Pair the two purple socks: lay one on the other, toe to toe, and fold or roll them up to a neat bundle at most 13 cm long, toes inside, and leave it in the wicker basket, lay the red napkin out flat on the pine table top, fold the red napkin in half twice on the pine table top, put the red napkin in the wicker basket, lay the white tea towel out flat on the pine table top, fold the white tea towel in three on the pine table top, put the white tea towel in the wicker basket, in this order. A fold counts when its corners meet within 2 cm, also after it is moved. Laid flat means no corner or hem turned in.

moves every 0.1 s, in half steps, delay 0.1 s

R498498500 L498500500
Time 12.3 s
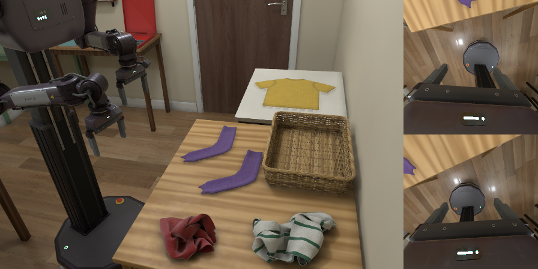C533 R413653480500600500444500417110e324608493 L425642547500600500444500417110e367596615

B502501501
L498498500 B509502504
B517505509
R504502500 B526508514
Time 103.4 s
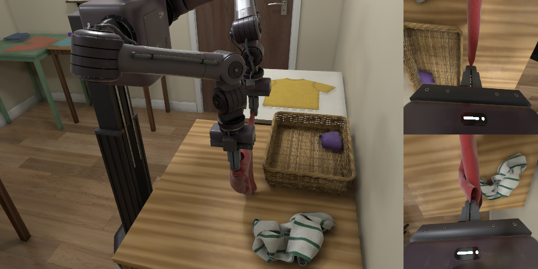C533 R513645429503600500595497469002e447549404 L536645501503600499405503531002e534545569

R448536518500500504500 L448536518
R444544520e477532488 L444544520500500504500e504522496
R438550521500500502500e470544487 L438552523
R434556523e466546487 L434556523
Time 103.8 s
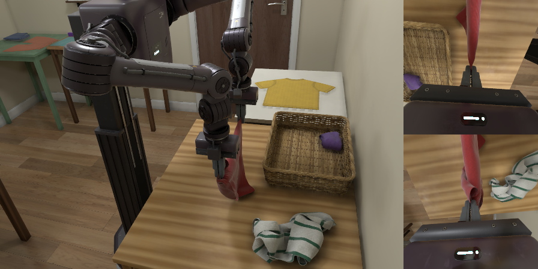C533 R502654433501600500595499469002e442554402 L525654504500600500405500531002e535549569

R432558523e467544491 L432558523
R432560523e467538493 L432560525
R434560523e465536496 L432560525
R434560523e470534499 L434560523
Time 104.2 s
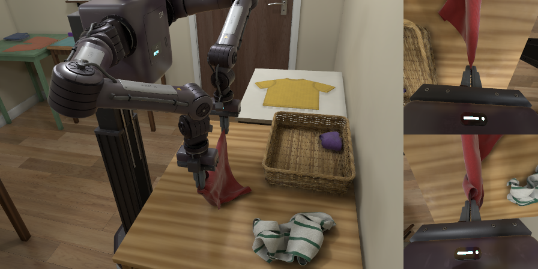C533 R487668438500600500595500469002e434563400 L510667509500600500405500531002e536557567

R434558523 L434560521
R436558523 L436560523
R440558520e480524502 L440558522
R442556520e476528503 L444558520
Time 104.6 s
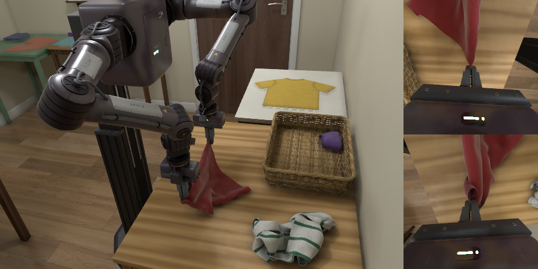C533 R473681442500600500595500469002e428570400 L496681514500600500405500531002e535568561

R446554520e482524502 L446556520
R448554518e490520503 L446554518
R452550517e492520503 L452550517
R456542517e492518503 L458542517
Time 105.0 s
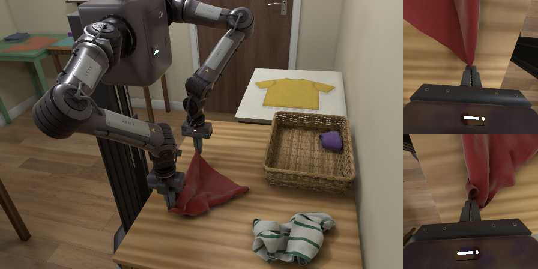C533 R461694446500600500595500469002e424575400 L484694517500600500405500531002e532580556

R461534514 L463534514e485544496
R469524511 L469526511e488540501
R479514508 L479516508e492528505
R487508505 L487508507e495520507
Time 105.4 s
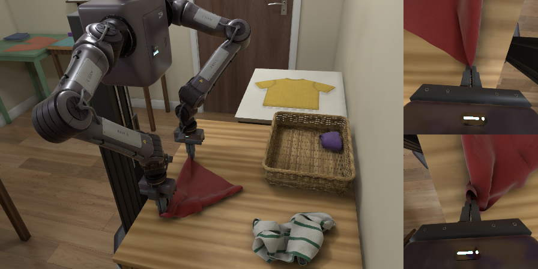C533 R453701448500600500595500469002e422579401 L476701520500600500405500531002e528589555

L494504505e497512506
R496500502
R498500502
hold
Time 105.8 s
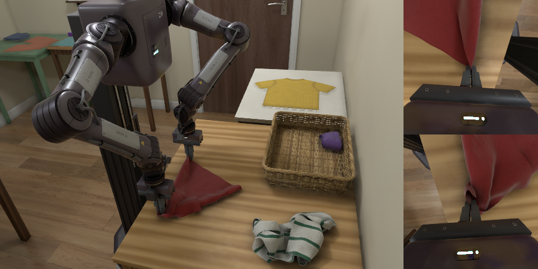C533 R452702449500600500595500469002e422579401 L475702520500600500405500531002e528592556

L498498502
hold
R500500504
L498498504
R500498504
L500500504
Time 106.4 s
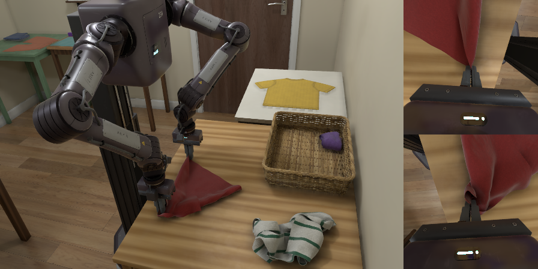C533 R452702449500600500595500469002e423579401 L475702520500600500405500531002e528592556

hold
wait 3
R498500502500500500534 L498500502500500500534
hold
hold
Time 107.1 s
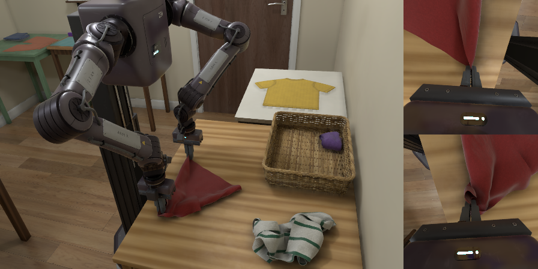C533 R453702449500600500595500470002e423579401 L475702521500600500405500531002e528592556

hold
hold
hold
hold
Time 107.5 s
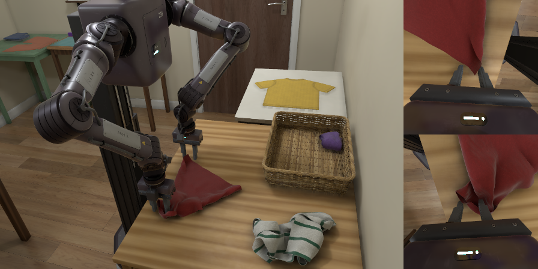C533 R452702449500600500595500469036e423579401 L475702521500600500405499531036e528592556

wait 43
R498494502 L498494502
R494480503 L494480503
R492464505 L492464505
R496450504 L494450503
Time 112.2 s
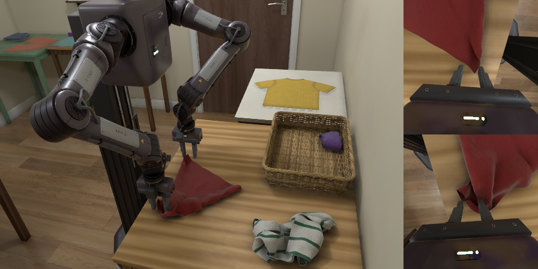C533 R452699449500600500595500469036e421578401 L475699521499600500405499531036e528591556

R504444504500498500500 L500444500500504500500
R517450506500494500500 L504450498500510500500
R527464511500488500500 L508466497500518498500e509464491
R534480518500484500500 L506484495500528500500
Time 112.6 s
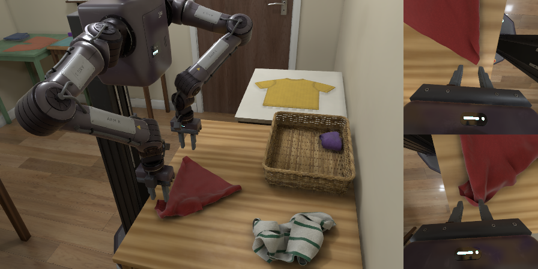C533 R454688450501600500596500473036e416574401 L475688520500600500407500536036e530585557

R539492522500482500500 L503494494500532500500
R539498522498480500500 L504498496500534500500
R537498524498478500500 L502500496500536500500
R537498524500480500500 L501500494500538500500
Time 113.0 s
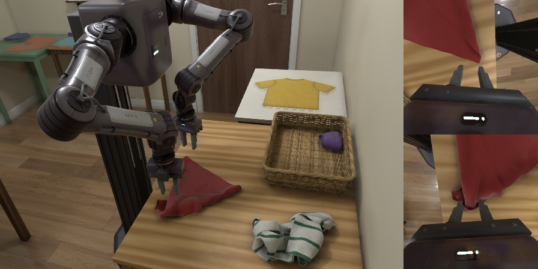C533 R463686454500600500599500487036e425577400 L476687519500600500419500558036e531581554

R534498520500482500500 L502500496500536500500
R528498517500484500500 L502500498500528500500
R520498514500488500500 L500500498498520500500
R517498512500490500500 L500500498498518500500
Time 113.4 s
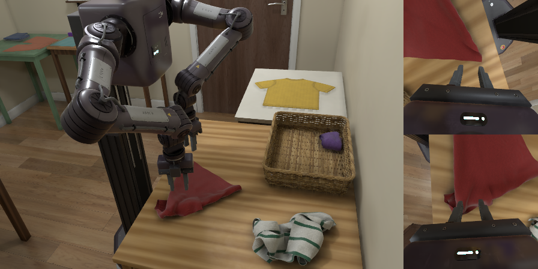C533 R470686458500600500600500500036e436580401 L477687517500600500435499576036e530579552

R517498512500490500500 L500498498500520500500
R520498514500490500500 L500498498500520498500
R519498512500490500500 L500500498500520498500e499486488
R517498512500490500500 L502500498500520500500
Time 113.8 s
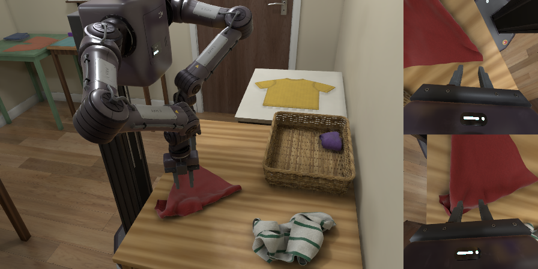C533 R474686461500600500600500508036e442581403 L477687516500600500447500585036e530577550

R517498512500490498500 L502500498500520500500
R520498514500488498500 L500500500500520500500
R519498512500488500500 L500498500500520500500
R517498512500490500500 L500498498500520500500
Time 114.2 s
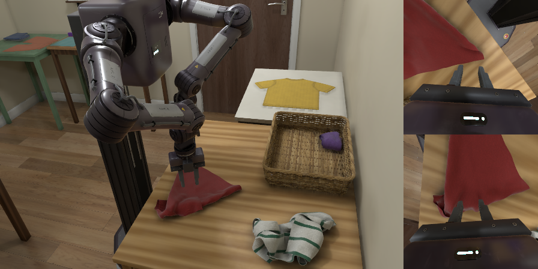C533 R479686463500600501599499517036e447582404 L478687516500600500461500592036e529575548

R517496512500490500500 L500500498500520500500
R517498512498490500500 L500500498500520500500
R520498514498490500500 L500498498498522500500
R518498514500490500500 L502498498498522500500e503502506
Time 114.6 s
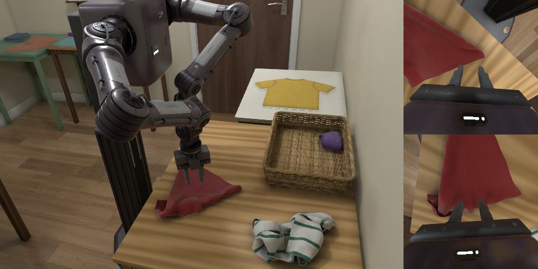C533 R483686465500600500597500524036e452583406 L478687515500600500476500597036e528574547

R517498512500490500500 L502500500500520500500e505512512
R517498512500488500500 L500500500500520500500
R519496512500488500500 L500498498500520500500
R519498512500490500500 L500500498500520500500
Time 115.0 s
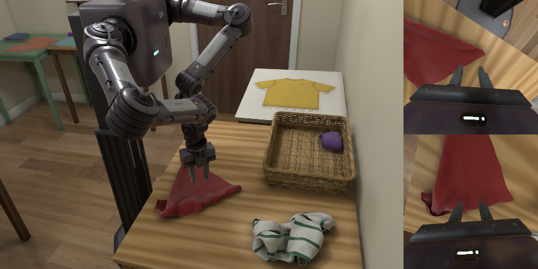C533 R487686468500600500595500533036e457584408 L478687514500600500492500600036e529574548

R517498512500490498500 L500500498500520500500
R518498514500490498500 L500498498500520500500
R520498514500490500500 L502498498500520500500e501512508
R517498512500490500500 L502500498500520498500e508518515
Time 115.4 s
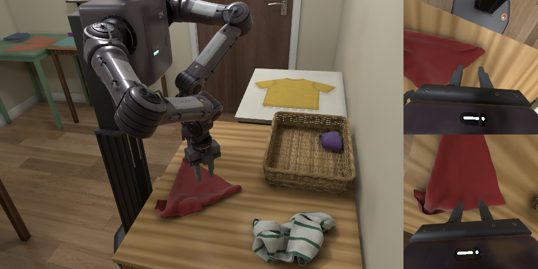C533 R491685470500600500592499540036e461584410 L479687513500600501508500600036e528573546

R517498512500488500500 L500500500498520500500
R517498512500490500500 L500500500500520500500
R517498512500490500500 L500500498500520500500
R517498512500490500500 L500500498500518500500
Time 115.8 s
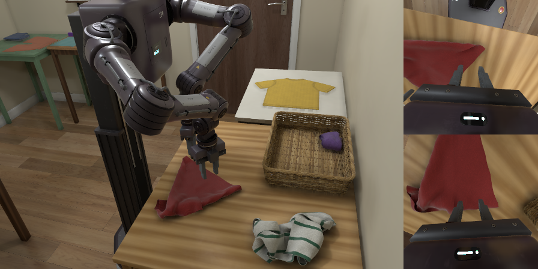C533 R496685472500600501588500547036e465584412 L479687512500600500524500597036e528575547

R522498514500488500500 L500498498500522500500
R530496519500484500500e532494521 L502498496500530500500e500500500
R537496522500480498500 L504500496498534500500e501510508
R539498524500480500500 L504500496498534500500
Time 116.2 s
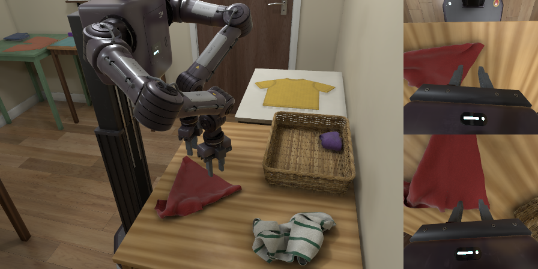C533 R502685475500600501582499557036e470584415 L479687511500600500542500591036e528574546

R537498524498480500500 L504500496500534500500
R535496522498480500500 L501500494500532498500e497498494
R530496519500484498500 L500498496500528498500e500506502
R522498514500488498500 L500498498500520500500e505508510
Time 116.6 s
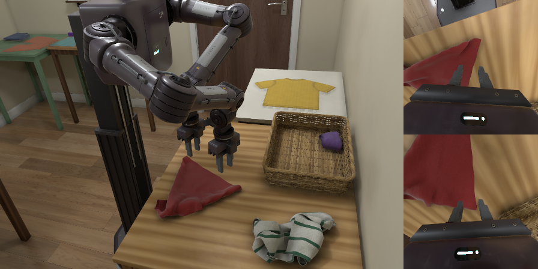C533 R510685480500600500573500569036e478583421 L480687510500600500564500577036e528574546

R513498509500492500500 L500500500500512500500
R505498506
hold
hold
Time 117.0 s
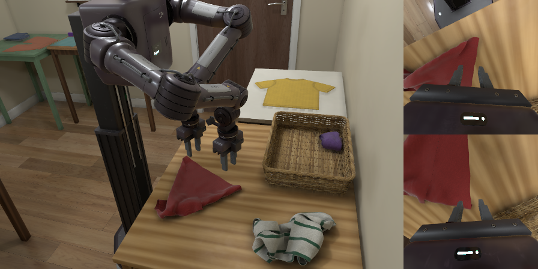C533 R513685481500600500569500572036e480583424 L481687509500600500570500572036e528575546

hold
R492520497500502500500 L495514507
R487540493500504500500 L491530511500502500500e499528506
R483552492500506500500 L491542513500504500500e497544512
R485558494 L491548513e498554520
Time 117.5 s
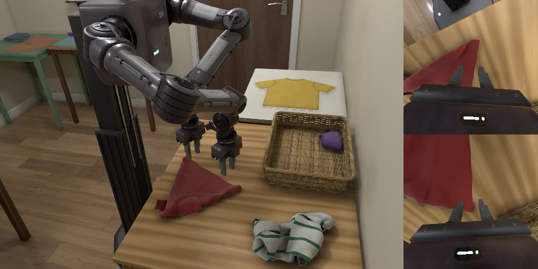C533 R511691480500600500571500570036e479585424 L479692510500600500570500571036e527578546

R489556495500502498500 L493548509498502500500e497556525
R494546499500502500500 L497544506e495552525
R496534500500502500500 L498534504e494536515
R498524502 L498524502500500500500
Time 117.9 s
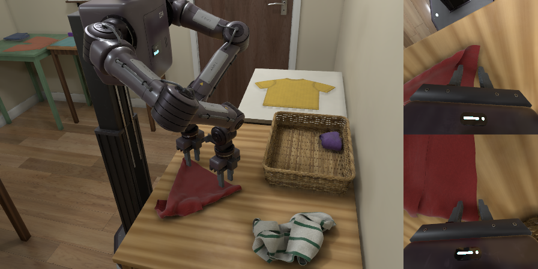C533 R509702479500600500572500569036e478591425 L478702512500600500571500570036e526590551

R498514502 L498516502
R498508502 L498508502
hold
R496510502500500500463 L500508502500500500464
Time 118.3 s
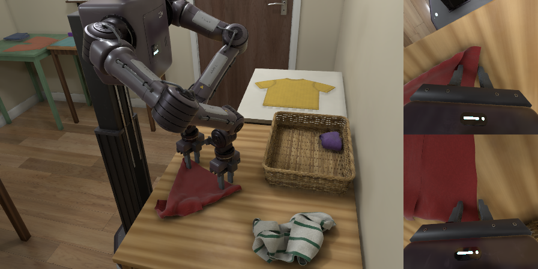C533 R509704479500600500572500569037e478593426 L478704512500600500571500570036e526592551

hold
hold
hold
hold
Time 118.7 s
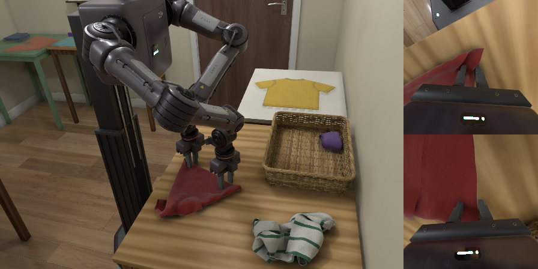C533 R509704479499600499572501569031e478593426 L478704511499600499572501570014e526592552

R500508504
L505508508
hold
hold
hold
